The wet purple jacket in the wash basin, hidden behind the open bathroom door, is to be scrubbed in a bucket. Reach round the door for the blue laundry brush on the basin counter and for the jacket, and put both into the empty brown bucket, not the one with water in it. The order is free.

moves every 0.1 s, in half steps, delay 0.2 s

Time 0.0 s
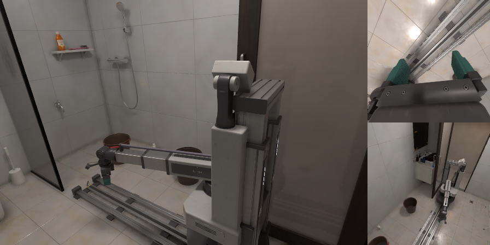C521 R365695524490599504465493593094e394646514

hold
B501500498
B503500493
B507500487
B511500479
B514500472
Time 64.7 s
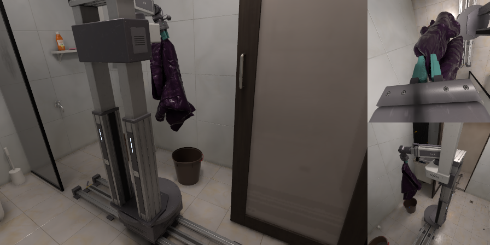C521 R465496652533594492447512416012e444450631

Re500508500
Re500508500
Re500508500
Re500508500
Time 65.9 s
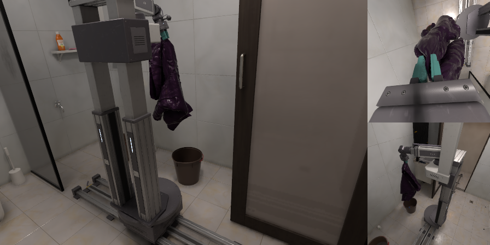C521 R465496652533594492447512416012e444450631

Re500508500
Re500508500
Re500508500
R498502499e496510502
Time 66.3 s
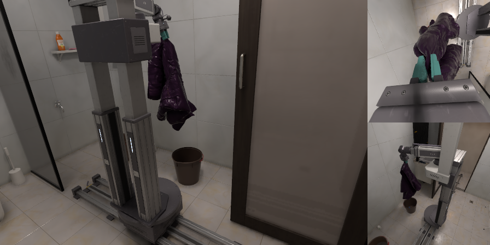C521 R465496652533594492447512416012e444450631

R498506499e496514502
R498512499e496522502
R498520499e496528502
R500530500e499534502
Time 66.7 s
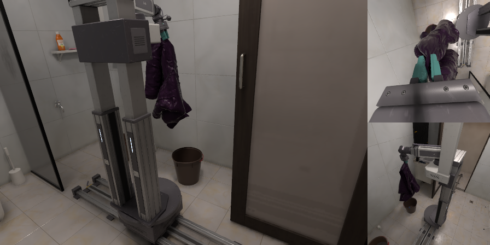C521 R465497652533594492447512416012e444451631

R500538500e499540502
R498544499e500542500
R498552499e500546500
R498552499e502546501
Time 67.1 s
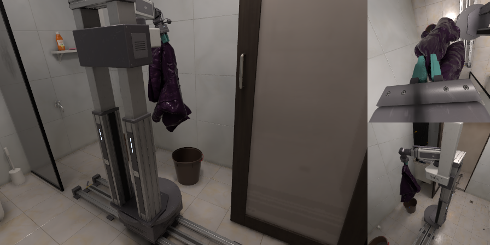C521 R465502652533594492447512416012e445456631

R498552499e500546500
R498550499e500546500
R498552499e500546500
R497554501e502546501
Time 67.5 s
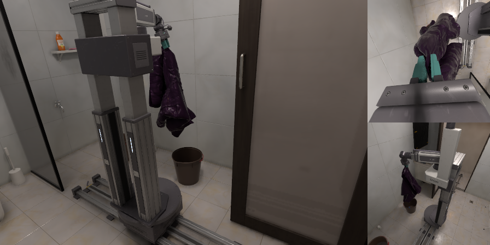C521 R465512652533594492447512416012e445466630

R497552501e500546500
R498552499e500546500
R498552499e500546500
R498550499e500546500
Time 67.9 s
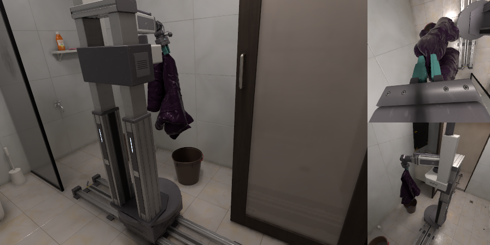C521 R465522652533594492447512416012e445476631

R500552500e499546502
R500552500e500546500
R498552499e500546500
R498552499e500546500
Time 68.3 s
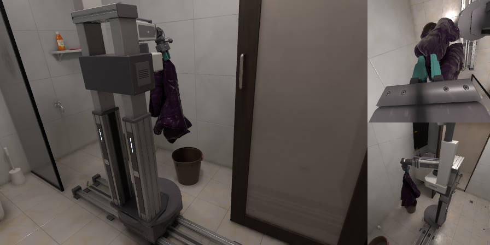C521 R465532652533594492447512416012e445486630

R498552499e500546500
R498552499e500546500
R498554499e500546500
R497552501e499546502
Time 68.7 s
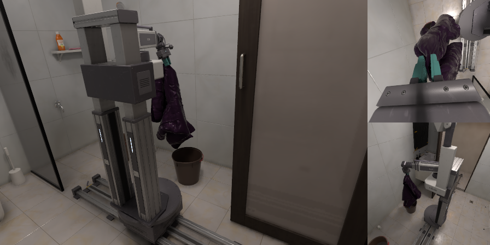C521 R465542652533594492447512416012e445496630

R497550501e499546502
R498552499e500546500
R498550499e500546500
R500554500e502546501
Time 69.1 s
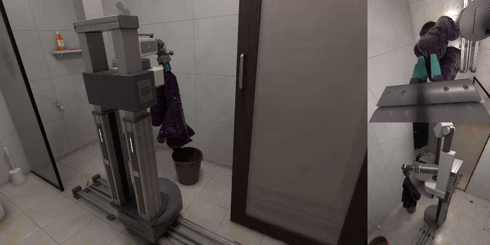C521 R465552652533594492447512416012e445506631

R500552500e502546501
R498552499e500546500
R498550499e499546502
R498552499e499546502
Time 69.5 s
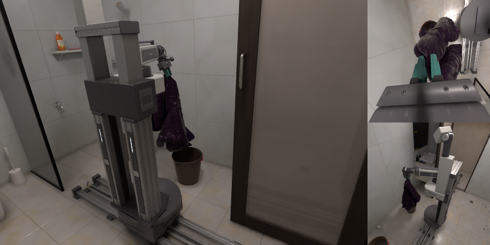C521 R465562652533594492447512416012e445516630

R498550499e499546502
R497544501e497546501
R497536501e496542502
R500526500e496534502
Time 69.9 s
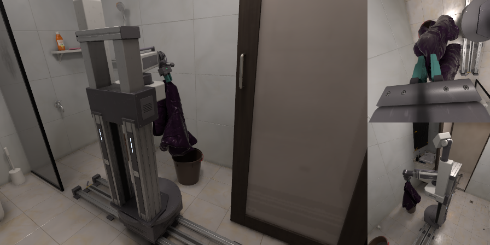C521 R465572651533594492447512416012e445526630

R500516500e496524502
R498508499e496516502
Re500508500
hold
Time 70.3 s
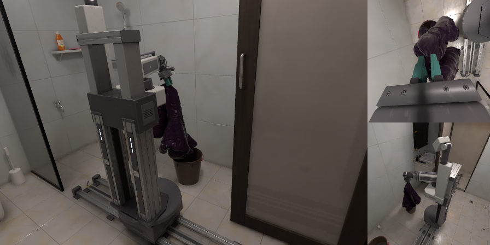C521 R465578652534594492447512416012e444532631

hold
hold
hold
hold
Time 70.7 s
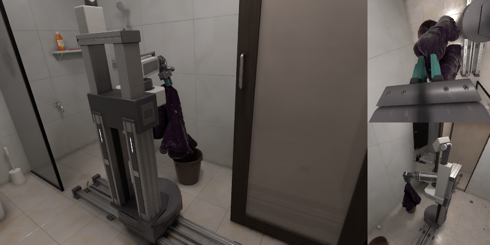C521 R465579651533594492447512416012e444533630

hold
hold
hold
hold
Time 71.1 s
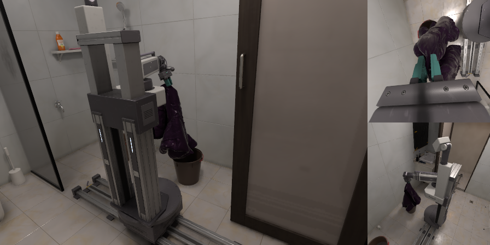C521 R465579651533594492447512416012e444533630

hold
hold
hold
hold
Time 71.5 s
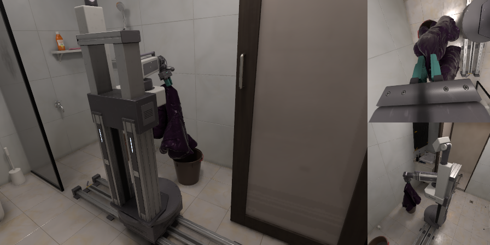C521 R465579651533594492447512416012e444533630

hold
hold
hold
hold
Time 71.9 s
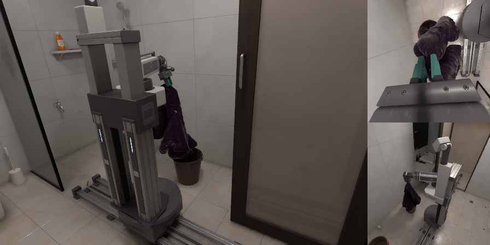C521 R465579651533594492447512416012e444533630

hold
hold
hold
hold
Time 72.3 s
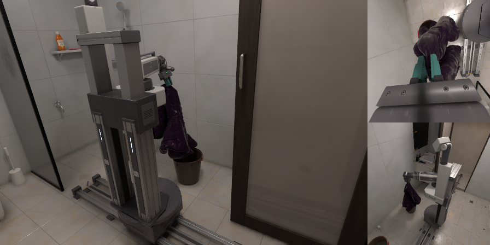C521 R465579651533594492447512416012e444533630

hold
hold
hold
hold
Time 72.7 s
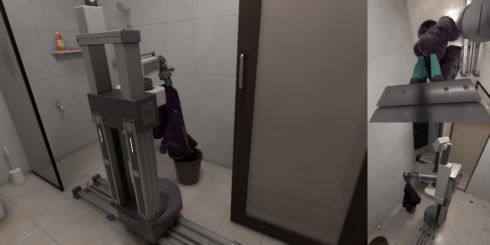C521 R465579651533594492447512416012e444533630

hold
hold
hold
hold
